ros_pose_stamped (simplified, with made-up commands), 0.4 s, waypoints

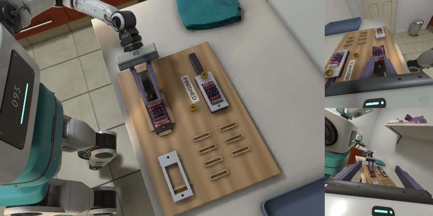R 290 -302 332, 26 96 -7, 93 -24 27, 128. L 409 113 67, 23 -81 -54, -96 -28 -1, 33. Camera 486 -292 849, -6 43 -90, 99 -7 -10
right_pose: {position: {x: 0.2903, y: -0.3019, z: 0.3317}, orientation: {x: -0.517, y: -0.518, z: -0.593, w: 0.336}}
right_gripper: {position: 0.1280}
left_pose: {position: {x: 0.4091, y: 0.1135, z: 0.0670}, orientation: {x: 0.701, y: -0.530, z: 0.383, w: 0.285}}
left_gripper: {position: 0.0335}

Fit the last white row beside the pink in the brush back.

right_pose: {position: {x: 0.2904, y: -0.3019, z: 0.3317}, orientation: {x: -0.517, y: -0.517, z: -0.594, w: 0.336}}
left_pose: {position: {x: 0.4093, y: 0.1137, z: 0.0578}, orientation: {x: 0.701, y: -0.530, z: 0.383, w: 0.285}}
left_gripper: {position: 0.0295}
